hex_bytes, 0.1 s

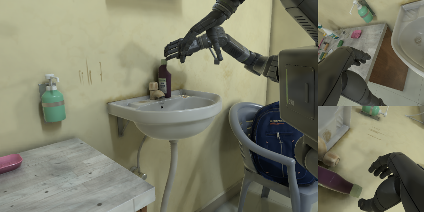R 66 26 1119, -63 34 70, -74 0 -67, 60, tips 15 9 125, 21 85 125, 4 85 125, -12 85 122, -28 87 109. L 132 23 741, 0 100 0, 100 0 -7, 96, tips 15 12 123, 21 -106 124, 4 -106 125, -13 -107 122, -28 -104 102. Camera 1185, -1 23 97, 100 4 0

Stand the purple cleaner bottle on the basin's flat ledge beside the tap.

7F97FD8968008008006A2800800800800800800800800800800800800800800800800800800800800800000800800800800800800800800800800800800800800800
